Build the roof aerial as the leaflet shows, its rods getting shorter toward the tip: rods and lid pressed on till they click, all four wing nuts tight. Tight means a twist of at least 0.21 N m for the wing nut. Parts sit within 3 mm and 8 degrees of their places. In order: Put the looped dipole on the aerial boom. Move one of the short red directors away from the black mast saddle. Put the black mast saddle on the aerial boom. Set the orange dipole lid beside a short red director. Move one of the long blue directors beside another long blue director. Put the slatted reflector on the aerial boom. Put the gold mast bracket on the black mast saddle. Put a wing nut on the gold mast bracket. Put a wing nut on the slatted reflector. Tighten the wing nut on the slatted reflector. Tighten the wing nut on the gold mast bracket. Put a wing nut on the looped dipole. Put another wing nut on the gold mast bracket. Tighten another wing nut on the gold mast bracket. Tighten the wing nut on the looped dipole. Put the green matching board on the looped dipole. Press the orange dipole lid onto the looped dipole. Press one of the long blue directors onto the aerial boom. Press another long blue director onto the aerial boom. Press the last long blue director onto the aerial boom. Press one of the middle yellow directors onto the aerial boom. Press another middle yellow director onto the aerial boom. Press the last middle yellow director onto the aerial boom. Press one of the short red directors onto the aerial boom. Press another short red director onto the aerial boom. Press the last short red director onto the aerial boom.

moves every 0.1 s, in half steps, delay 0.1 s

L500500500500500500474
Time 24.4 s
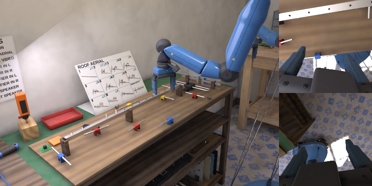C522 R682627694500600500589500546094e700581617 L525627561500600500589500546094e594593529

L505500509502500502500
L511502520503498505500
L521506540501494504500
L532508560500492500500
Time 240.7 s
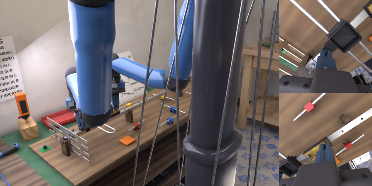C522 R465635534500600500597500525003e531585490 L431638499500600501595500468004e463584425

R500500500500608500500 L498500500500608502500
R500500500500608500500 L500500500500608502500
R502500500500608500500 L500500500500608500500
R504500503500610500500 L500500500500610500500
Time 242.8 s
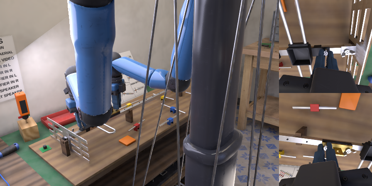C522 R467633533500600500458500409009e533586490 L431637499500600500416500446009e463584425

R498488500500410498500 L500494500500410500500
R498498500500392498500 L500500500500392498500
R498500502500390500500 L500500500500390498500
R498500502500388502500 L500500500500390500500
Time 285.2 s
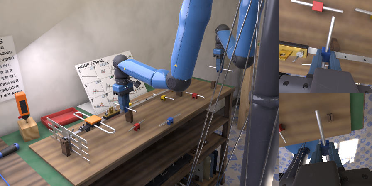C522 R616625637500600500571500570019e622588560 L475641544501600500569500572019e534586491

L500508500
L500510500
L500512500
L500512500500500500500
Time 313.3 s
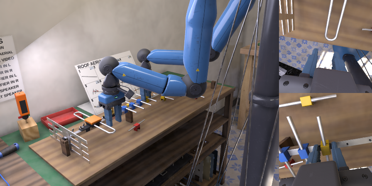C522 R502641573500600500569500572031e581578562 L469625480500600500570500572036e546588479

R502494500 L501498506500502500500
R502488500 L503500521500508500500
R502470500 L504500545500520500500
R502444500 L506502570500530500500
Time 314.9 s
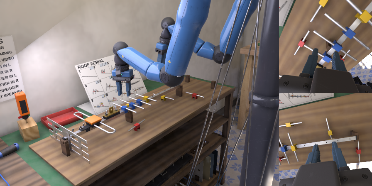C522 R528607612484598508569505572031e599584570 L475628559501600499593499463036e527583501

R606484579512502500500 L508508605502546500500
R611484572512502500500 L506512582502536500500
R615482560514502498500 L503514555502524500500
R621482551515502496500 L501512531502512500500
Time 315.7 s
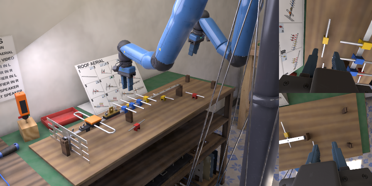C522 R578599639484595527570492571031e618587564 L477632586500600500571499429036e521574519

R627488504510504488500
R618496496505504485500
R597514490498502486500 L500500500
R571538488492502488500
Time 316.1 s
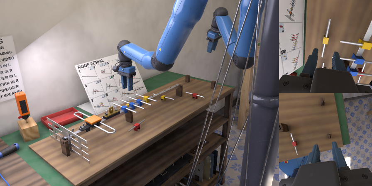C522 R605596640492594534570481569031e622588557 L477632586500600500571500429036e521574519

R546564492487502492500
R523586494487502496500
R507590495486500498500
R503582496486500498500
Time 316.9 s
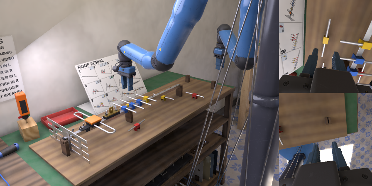C522 R617624637499600507569495572031e622588556 L477632586500600500571500429036e521574519

hold
hold
hold
hold
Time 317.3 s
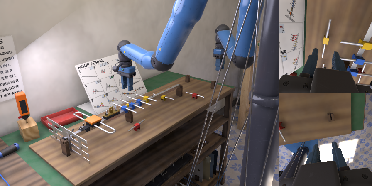C522 R617625636500600499569501572031e622588560 L477632586500600500571500429036e521574519

L500510500
L502522502
L502538500500498500500
L502550500
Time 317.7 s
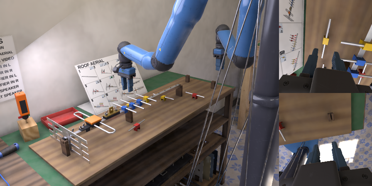C522 R617625636500600499569501572031e622588560 L477634586500600500571500429036e521574519

L502558498
L500560500
L500560500
L500556500
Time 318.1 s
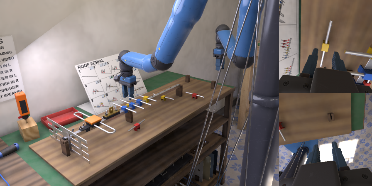C522 R617625636500600499569501572031e622588560 L477647586500600500571500430036e520573521

L500542500
L500526498
L500510498
L500502500
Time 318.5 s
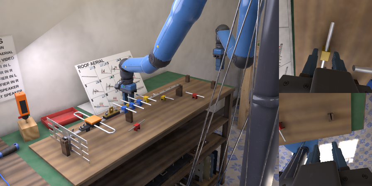C522 R617625636500600499569501572031e622588560 L477657586500600500571500430036e518571523

hold
hold
L500498500500500500464
hold
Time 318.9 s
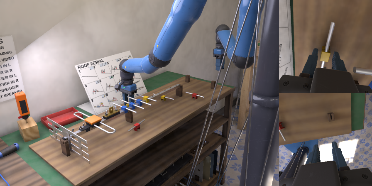C522 R617625636500600499569501572031e622588560 L477657586500600500571500430036e518570523

hold
hold
hold
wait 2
L500492500
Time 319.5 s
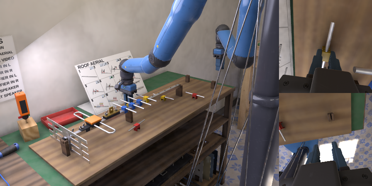C522 R617625636500600499569501572031e622588560 L477657586500600500571500430019e518570523

L500482500
L500462500
L500442500
L502418500
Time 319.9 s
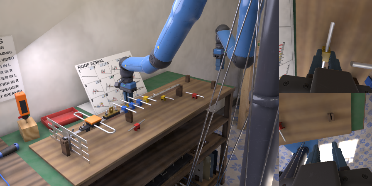C522 R617625636500600499569501572031e622588560 L477652586500600500571500430019e519572522

L502402498500498500500
L511402498498488498500
L519408497498476498500
L531426495501460496500
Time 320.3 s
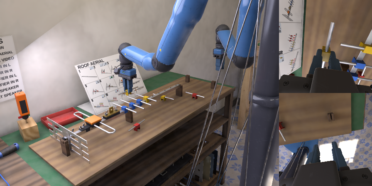C522 R617625636500600499569501572031e622588560 L478633586500600501574500433019e522574519

L544444493503444494500
L556462491503430494500
L564474491503418494500
L568478491505412495500
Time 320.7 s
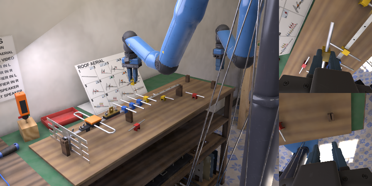C522 R617625636500600499569501572031e622588560 L487619585502600503595499468019e526577515

L566480491505412497500
L564484491505414497500
L560490492502418498500
L548508492498432498500
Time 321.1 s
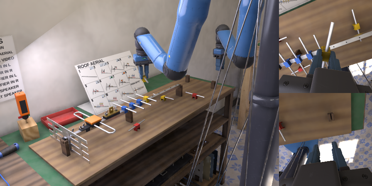C522 R617625636500600499569501572031e622588560 L502615583500600508594497534019e534581509

L537526496494448497500
L525548498490464496500
L512564500490480496500
L506568501492490497500
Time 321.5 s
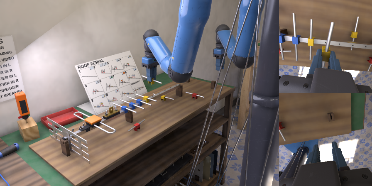C522 R617625636500600499569501572031e622588560 L511620581499600504572498569019e537583507

L502560500
L500544500
L500528498
L500514498
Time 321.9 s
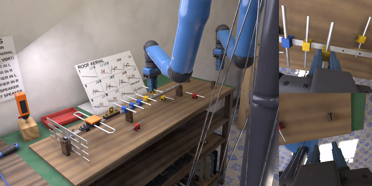C522 R617625636500600499569501572031e622588560 L511634582500600500569500572019e538583507

hold
hold
hold
L500502502
L502504502498500502500
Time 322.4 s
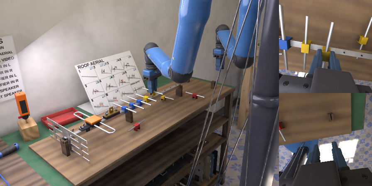C522 R617625636500600499569501572031e622588560 L511636582500600500569499572019e538583506

L502506500
L500508500
L498510500
L500510500
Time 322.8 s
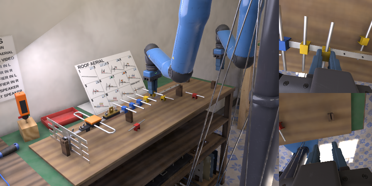C522 R617625636500600499569501572031e622588560 L511637582500600499569501572019e538583507

L500510498
L500510500
L500510500
L500510500
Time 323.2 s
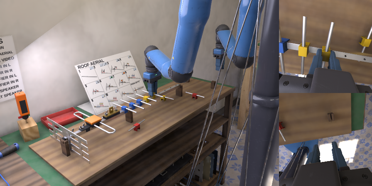C522 R617625636500600499569501572031e622588560 L511640582500600499569501572019e538583507

L500510500
L500508500
L500510500
L500512500
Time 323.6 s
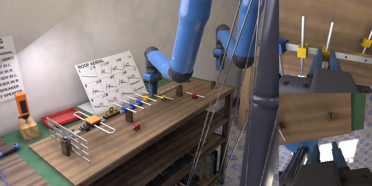C522 R617625636500600499569501572031e622588560 L511641582500600500569500572019e538583507

hold
hold
L498500502
hold
hold
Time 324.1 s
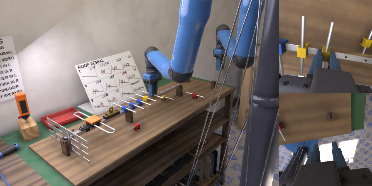C522 R617625636500600499569501572031e622588560 L511641582500600500569500572019e538583507

hold
L500500500500500500500
hold
hold
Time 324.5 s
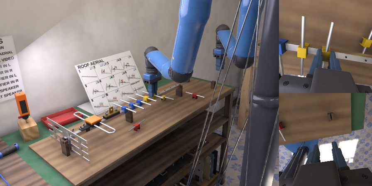C522 R617625636500600499569501572031e622588560 L511641582500600500569500572019e538583507

hold
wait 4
R500500500500500500505 L500500500500500500517
hold
hold
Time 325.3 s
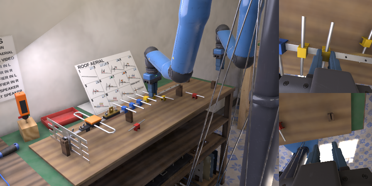C522 R617625636500600499569501572031e622588560 L511641582500600500569500572019e538583507

hold
hold
hold
R498498500
R489498496502500500500 L500496500
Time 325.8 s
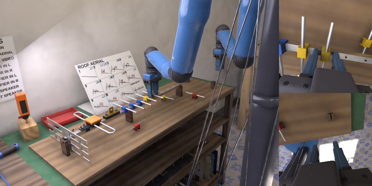C522 R617625636500600499569501572036e622588560 L511641582500600500569500572036e538583507

R473498493504500501500 L500488500
R450498485 L500466500502500500500
R428498480502498500500 L498442498504498501500
R405496472 L494426489508490501500
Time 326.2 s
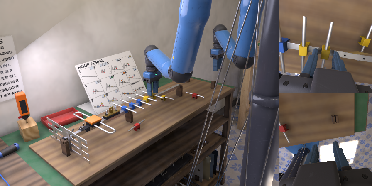C522 R610625635500600501569499572036e622588558 L511637582500600500569500572036e538583506

R390496467500496502500 L488422476510478502500
R382496465 L480428454510462500500
R378496465500498502500 L472440436511446498500
R378496465500496502500 L463456419511430494500
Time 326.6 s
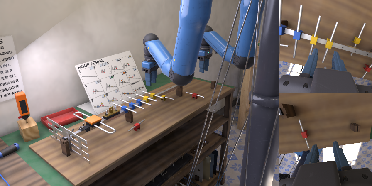C522 R587624628500600502568499574036e621588558 L509621576498600507556495583036e539584501

R378494465 L458470403512418492500
R376494464500498502500 L455476397512414490500
R378496465498496502500 L453478396512412488500
R380498465 L453478396512412488500
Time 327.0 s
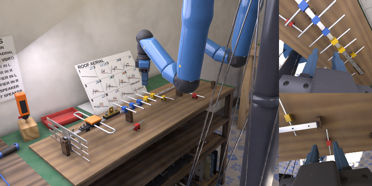C522 R560623620500600502566499575036e614587564 L500613557497599516501484599036e542587487

R384500468498498500500 L455480399512414488500
R399512472498498500500 L459492408510422488500
R421530478498498500500 L465508419506434489500
R446550485 L476532439502450488500
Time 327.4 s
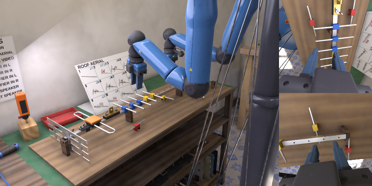C522 R536624613501600501564499576036e601584571 L490609535495597523441479578036e549588477

R467566492500498502500 L485554459498466487500
R484572497 L494574477494482487500
R496568499 L499584492492494488500
R500552502 L503580496492498488500
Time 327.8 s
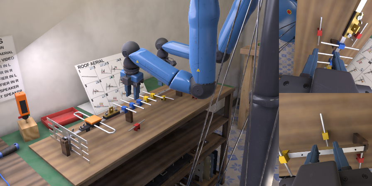C522 R527638610501600500564499577036e596583571 L486620525499598521420486559036e553587475

R502532502 L502568498494500489500
R500514500 L502548498494500489500
L505530497493500491500
R500500500 L503514496495500493500
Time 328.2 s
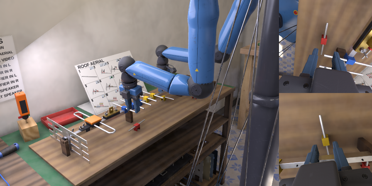C522 R527646611501600500564500577036e596583571 L487635525508598516419497559036e551588477

R502500500 L500504498498500498500
hold
hold
R502510498
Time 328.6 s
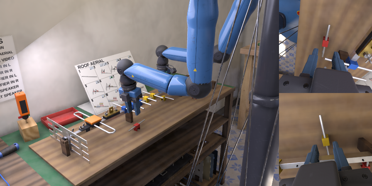C522 R527646611500600500564500577036e596583571 L487637524510598514419500559036e550588477

R502522498
R504536499
R502544498
R502538498
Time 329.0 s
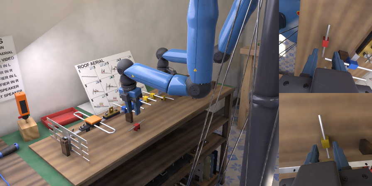C522 R528651610500600500564500577036e597583571 L487637524510599514419500559036e550588477

R500524500
R500512500
hold
hold
